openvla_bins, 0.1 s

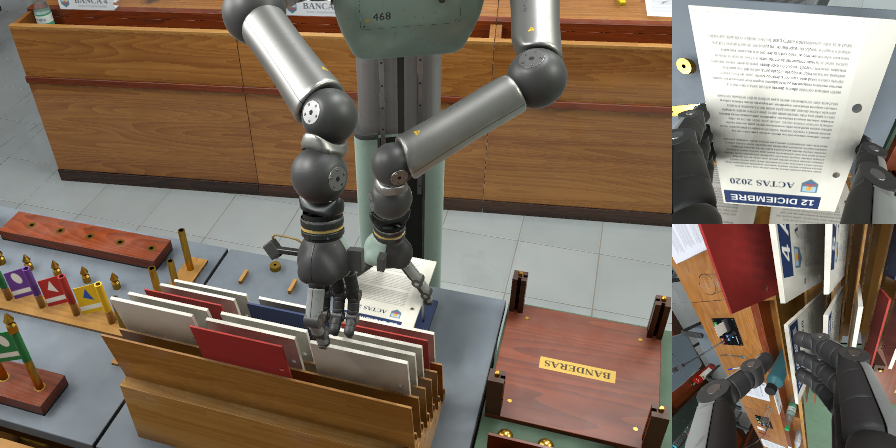R -10 154 1102, 5 94 33, 38 -32 86, 22, tips 0 -20 145, 23 19 147, 0 19 147, -23 19 146. L 101 131 1508, 2 76 65, 94 20 -27, 126, tips 0 83 140, 23 -81 143, 0 -81 143, -23 -80 143. Base. Camera 1165, -6 -78 -62

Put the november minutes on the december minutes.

128 131 132 127 128 128 44 128 128 128 128 128 128 128 128 128 128 128 128 128 128 128 128 128 128 255 128 128 128 128 128 128 128 128 128 128 128 128 128 128 128
